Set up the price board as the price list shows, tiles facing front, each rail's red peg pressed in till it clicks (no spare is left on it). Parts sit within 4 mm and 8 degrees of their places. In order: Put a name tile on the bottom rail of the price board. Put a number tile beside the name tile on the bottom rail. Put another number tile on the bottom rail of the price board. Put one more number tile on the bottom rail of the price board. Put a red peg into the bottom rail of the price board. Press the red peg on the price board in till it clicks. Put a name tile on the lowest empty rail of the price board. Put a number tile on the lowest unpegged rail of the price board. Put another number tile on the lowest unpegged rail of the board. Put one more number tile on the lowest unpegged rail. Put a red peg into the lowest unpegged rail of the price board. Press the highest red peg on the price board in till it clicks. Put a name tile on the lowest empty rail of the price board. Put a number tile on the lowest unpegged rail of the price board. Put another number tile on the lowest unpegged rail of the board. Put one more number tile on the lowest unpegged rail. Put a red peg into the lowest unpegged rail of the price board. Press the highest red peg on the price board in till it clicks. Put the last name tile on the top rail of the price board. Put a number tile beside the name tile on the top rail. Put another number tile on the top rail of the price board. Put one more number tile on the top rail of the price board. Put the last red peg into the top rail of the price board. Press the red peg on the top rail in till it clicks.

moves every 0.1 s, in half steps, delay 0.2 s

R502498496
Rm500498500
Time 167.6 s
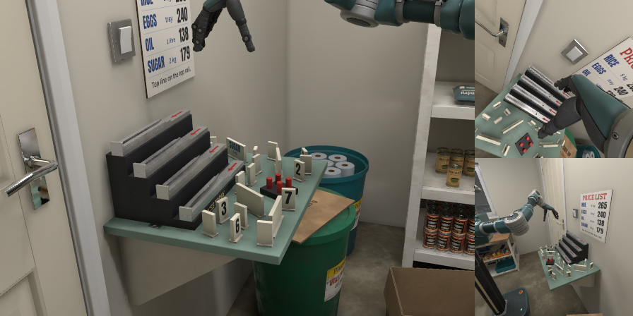C522 R492536498500600500405500531096t515488623i521606624m504606625r487607622l472604602e575520538

Ri498500500m500481499r500489501l500498501
R501500497i496500500m500456485r500458494l502476507
Ri495500500m502444462r502436467l506446496
Rm502457456r503447447l507438468
Ri498500500m502480467r502475452l504460454
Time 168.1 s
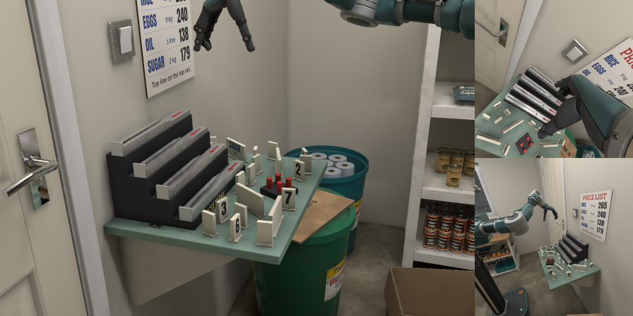C522 R491536498500600500405500531081t515488623i518606624m504563611r488565615l474579609e575520538

Rm501495486
Rm500498493l501500485
Ri499499500m500500495r500500498l501500494
R516500492t500506501i499494501l501500496
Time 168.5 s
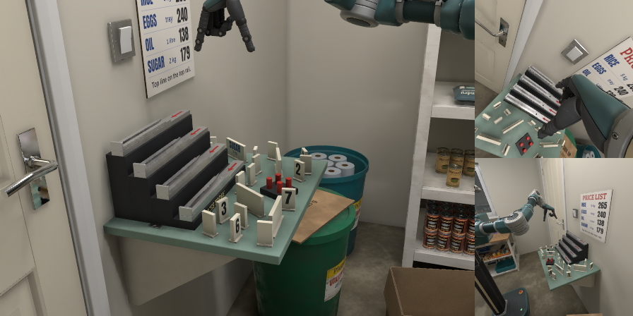C522 R491536498500600500405500531071t515488623i516605624m506543578r490540567l478539564e575521538

R540502484t500511501i500489501
R562504478t500512501i500486501
R574506472t500513500i500487500
R562504478t500513500i500487500
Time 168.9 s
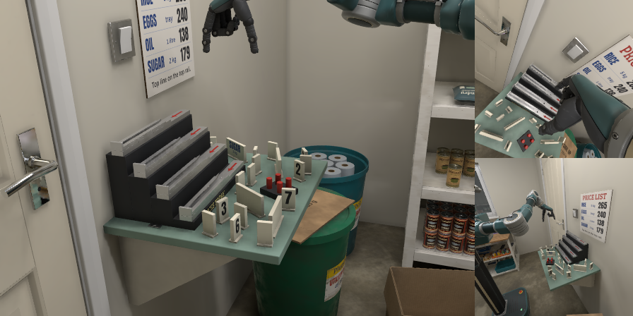C522 R498537496500600500405500531056t515498624i515594625m506543574r490540567l479539560e578521540

Rt500513500i500488500
R506500494t500514500i500487500
Rt500512500i500489500
Rt500510500i500495500
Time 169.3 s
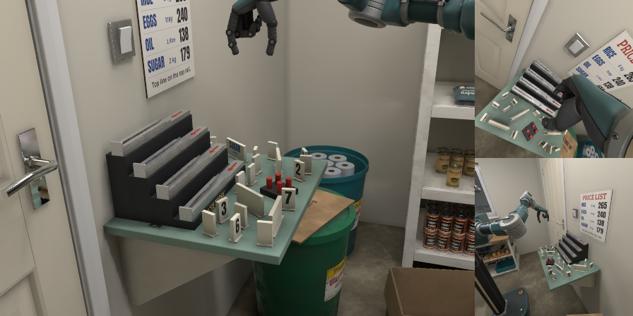C522 R506538493500600500405500531033t515513624i515578625m506543574r490540567l479539560e581522543

Rt500498500i500499500
Rt501514497i502482496m500500499r500501498l500500499
R504496495t500501500i500498500m500500501r500500499l501500500
R503496493t501514498i501488498m500500499r500500499l500500499
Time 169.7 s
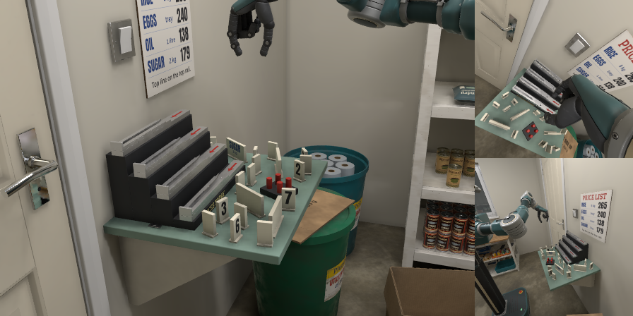C522 R506538493500600500405500531022t515520624i516571625m506543574r490540566l479539560e581522543

Rt499496501i498508502m500500501r500500501l500500501
Ri499505501
hold
Ri500503500
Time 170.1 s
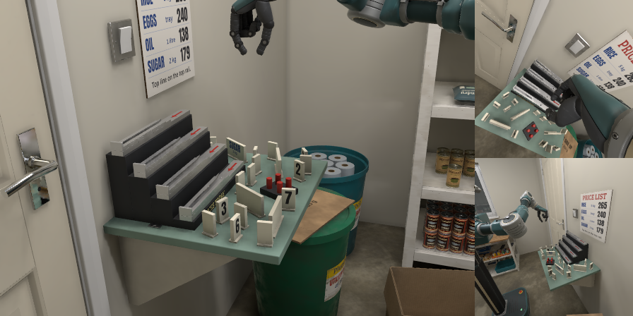C522 R506538493500600500405500531015t515525624i515568625m506543574r490540566l478539560e581521542

B505497500
B513492501
B524485502
B534479502
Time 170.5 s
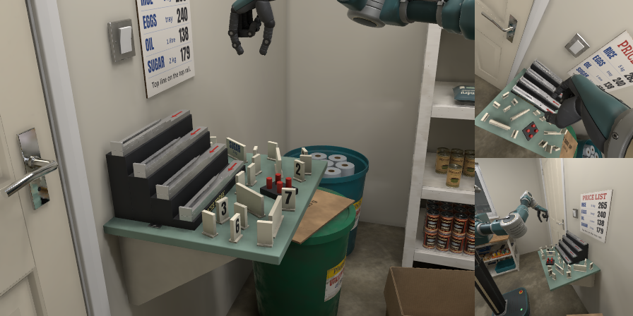C522 R505537494500600500405499531020t515523624i515571625m506543574r490540566l478539560e579521544

B542475502
B547472503
B548471504
B547472503
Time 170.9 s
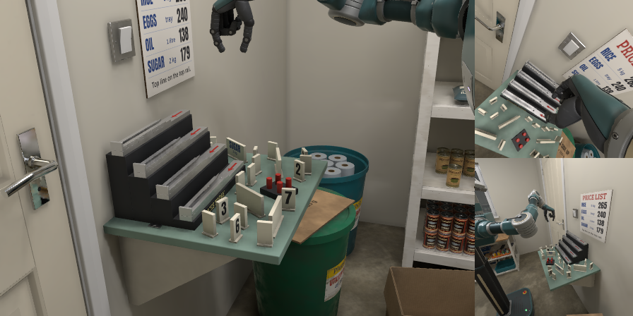C522 R492538508500600500405500531020t515523624i515571625m506543574r490540566l478539560e567522558

B543474503
B538477502
B530482502
B520488501
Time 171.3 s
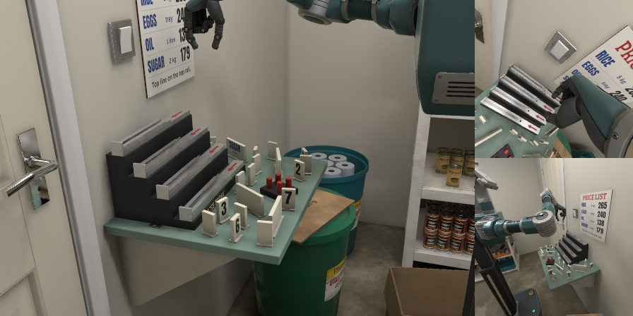C522 R477538523500600500404500530020t515523624i515571625m506543574r490540566l478539560e551521574

B509495501
hold
hold
hold
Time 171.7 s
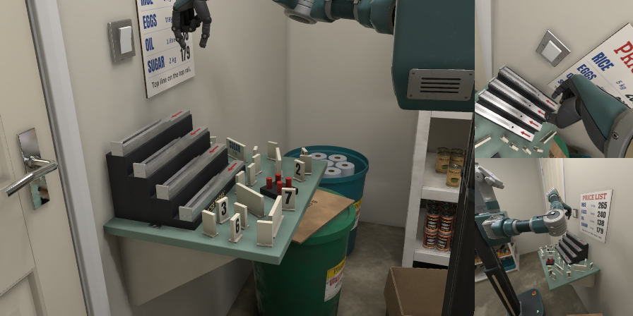C522 R473538527500600500404500529020t515523624i515571625m506543574r490540566l478539560e547521578

hold
hold
hold
hold
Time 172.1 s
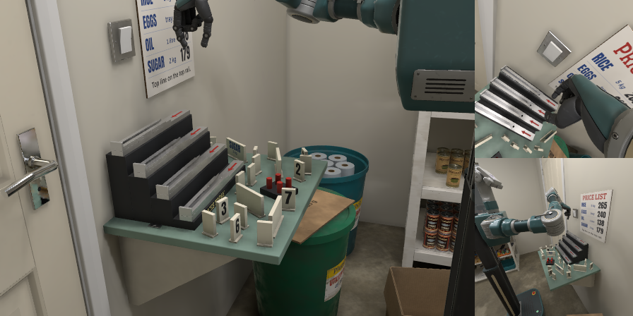C522 R473538527500600500404500529020t515523624i515571625m506543574r490540566l478539560e547521578

hold
R502500496
hold
Re505496504
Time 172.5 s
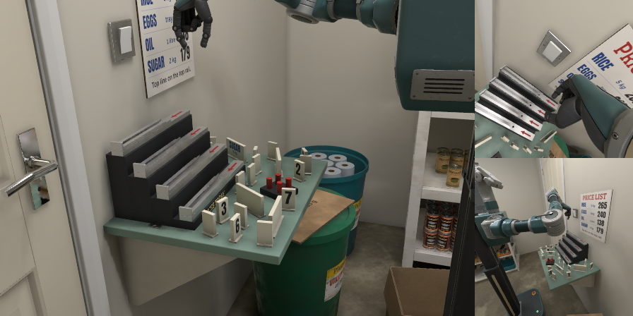C522 R473538527500600500404500529020t515523624i515571625m506543574r490540566l478539560e547521578

R501500497e505490504
Re505488504
Re506488506
Re508484505
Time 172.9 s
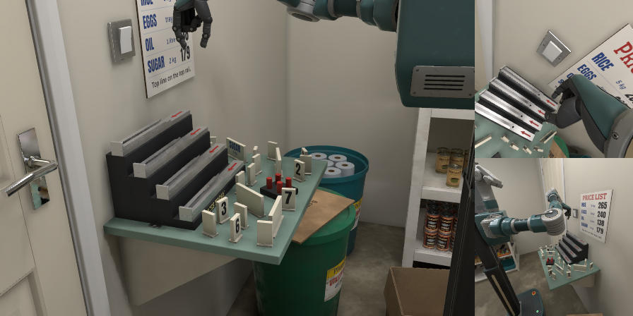C522 R473538527500600500404500529020t515523624i515571625m506543574r490540566l478539560e548520579

Re508482505
Re508484505
Re509480504
Re510478505
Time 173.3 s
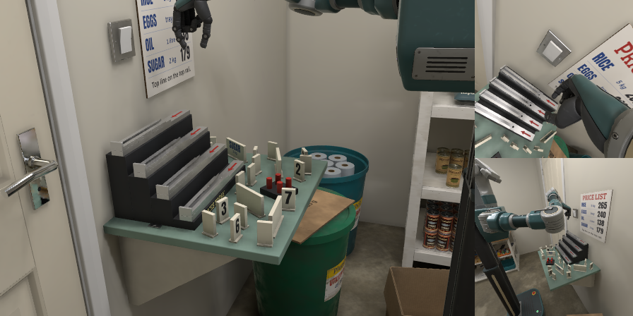C522 R473538527500600500404500529020t515523624i515571625m506543574r490540566l478539560e549516579

Re510478505
Re507480503
Re507484503
Re507484503
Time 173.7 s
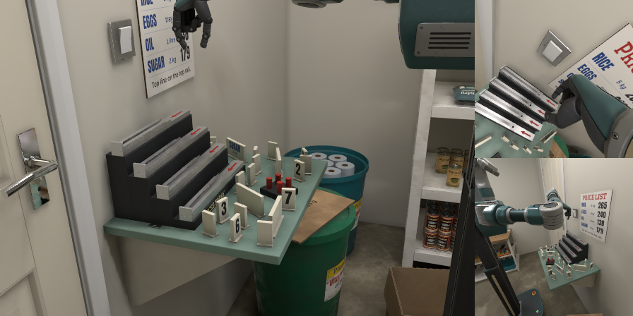C522 R473538527500600500404500529020t515523624i515571625m506543574r490540566l478539560e550511580

Re505482501
R503498498e505488501
Re507494503
hold
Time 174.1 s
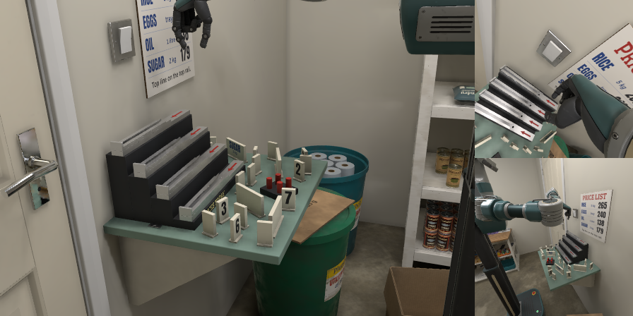C522 R473538527500600500404500529020t515523624i515571625m506543574r490540566l478539560e551508580

hold
hold
hold
hold
R501500495
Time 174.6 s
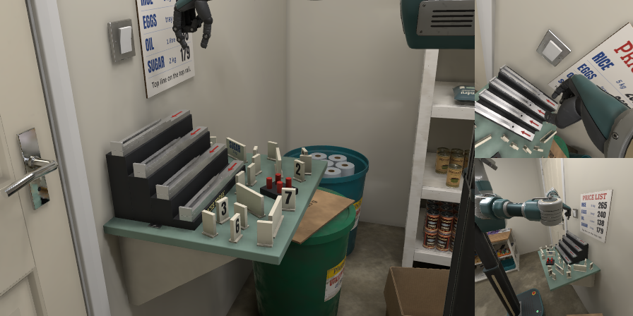C522 R473538527500600500404500529020t515523624i515571625m506543574r490540566l478539560e552508581

R505502492496500498500
R508508490492500495500
R512514488489500493500
R517520485483500492500
R519522481479500489500e514506508
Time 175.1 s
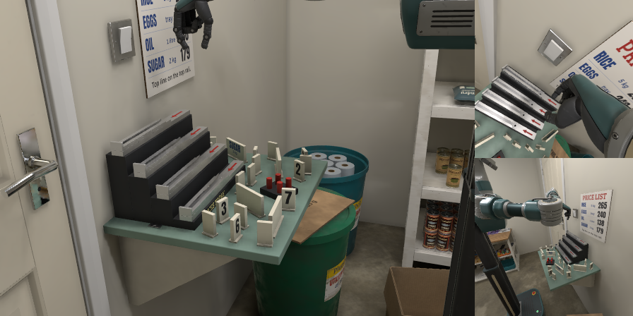C522 R474539526502600497404503529020t515523624i515571625m506543574r490540566l478539560e552509581

R524524478476500487500e518506510
R527526474473500486500e521512511
R531526470467502485500e522518510
R534524468462504481500e526518512
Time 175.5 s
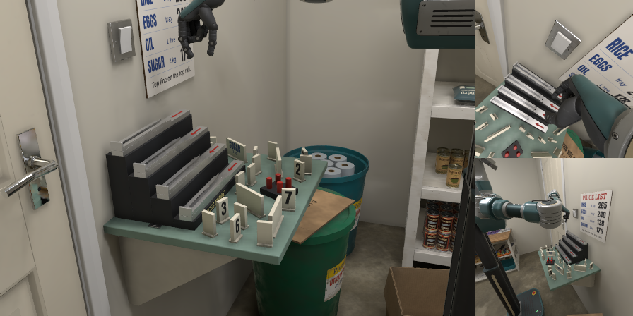C522 R479544522510598481405515528020t515523624i515571625m506543574r490540566l478539560e555511583

R536522467459506478500e529518513
R538518463454508479500e531520512
R539510460452510478500e533520512
R539504460448512476500e535520511
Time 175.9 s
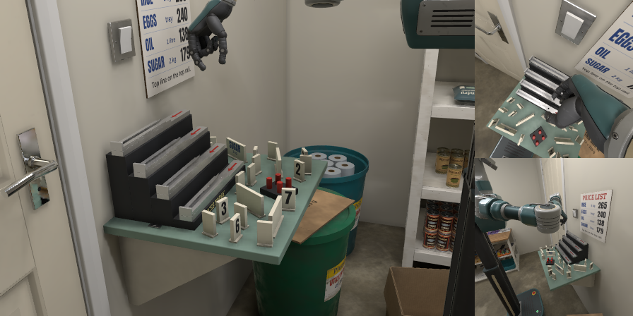C522 R486549515522587455409535524020t515523624i515571625m506543574r490540566l478539560e561514585

R536494464444516473500e538518512
R532486469440520471500e541518513
R527478474439524469500e542518512
R519470481438528467500e544518511
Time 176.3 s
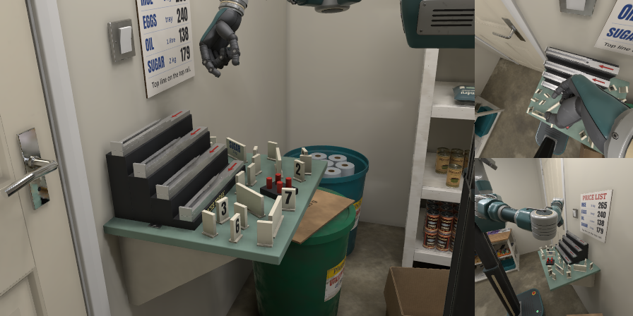C522 R494548506529559425420558514020t515523624i515571625m506543574r490540566l478539560e568518587

R512462488435532467500e546516510
R503458501434536465500e551514511
R493456516433540463500e553512510
R484456531434542461500e553508510
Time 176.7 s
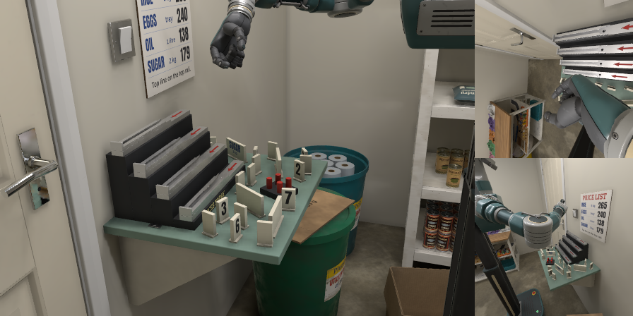C522 R496539502519513403437578498020t515523624i515571625m506543574r490540566l478539560e578521590

R475462548433546459500e552504508
R467468565434550456500e552500508
R463478581434552453500e554500507
R463492597435554451500e555498506
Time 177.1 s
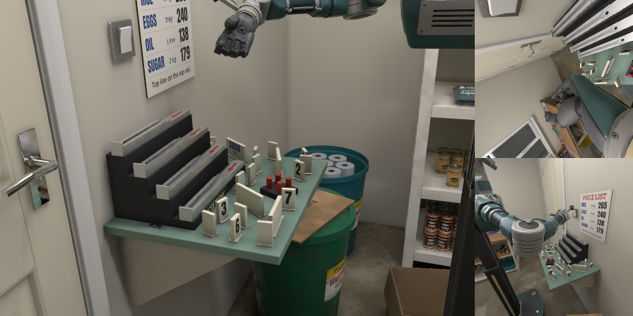C522 R491529511485466407457587475020t515523624i515571625m506543574r490540566l478539560e588522591

R465508612437558450500e557494505
R472522623438560449500e554488504
R480540629437560447500e551486504
R489556633439560446500e547480504
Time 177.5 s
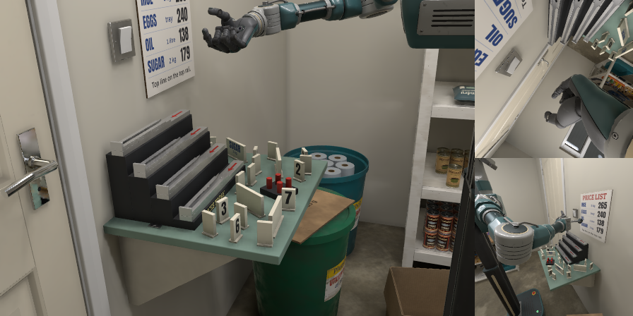C522 R481528534438445444473582450020t515523624i515571625m506543574r490540566l478539560e599521593

R504572633442560446500
R519582631443560445500
R538592624445558444500
R553596615445558444500
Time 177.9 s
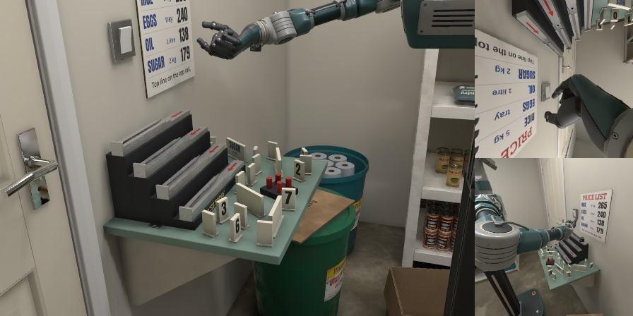C522 R479541564407463499475565429020t515523624i515571625m506543574r490540566l478539560e609517593

R568598604447558443500
R580598589448556445500
R587590574450554449500e526462501
R585580556451550455500e521472499
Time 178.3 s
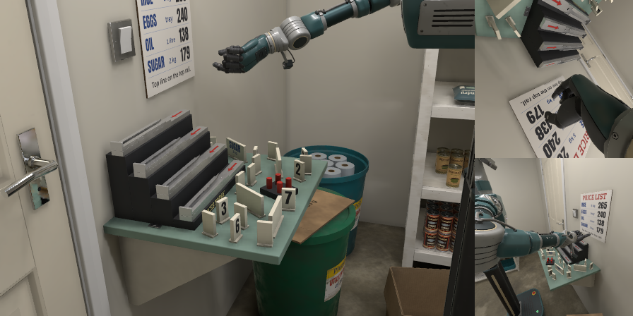C522 R490563589410510543466547418020t515523624i515571625m506543574r490540566l478539560e616510593

R578566539451546462500
R566550528452546468500
R560542517452544471500
R556536508454540474500
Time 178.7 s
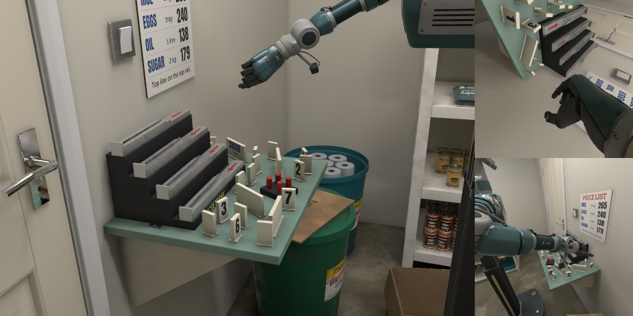C522 R507581602438553558450530419020t515523624i515571625m506543574r490540566l478539560e619505593

R552530501455536476500
R549522496458536477500
R545516489460534480500
R539512488462530483500
